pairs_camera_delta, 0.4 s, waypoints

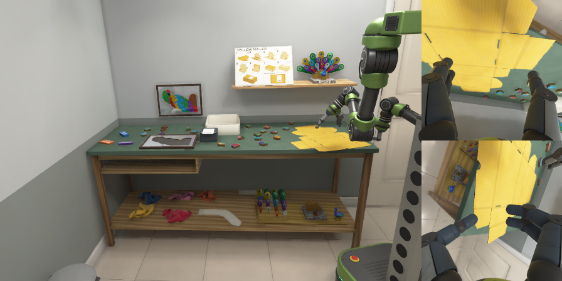R 946 -38 1812, -34 47 81, -39 -86 33, 44, tips 0 -31 129, 12 30 130, -12 30 130. L 739 -96 1868, -3 76 65, -98 11 -17, 126, tips 0 75 145, 12 -74 147, -12 -74 147. Base. Camera 703, -4 -94 -33

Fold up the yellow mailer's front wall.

R: position x=-32 y=+30 z=+16 rotation rx=-2.5 ry=+6.1 rz=+0.9 grip=-1 thumb thumb_x=+0 thumb_y=+0 thumb_z=+0 index index_x=+0 index_y=+0 index_z=+0 middle middle_x=+0 middle_y=+0 middle_z=+0 | L: position x=-18 y=+4 z=+48 rotation rx=-7.9 ry=+0.2 rz=-1.0 | base forward=+0 left=+0 turn_left=+0.0
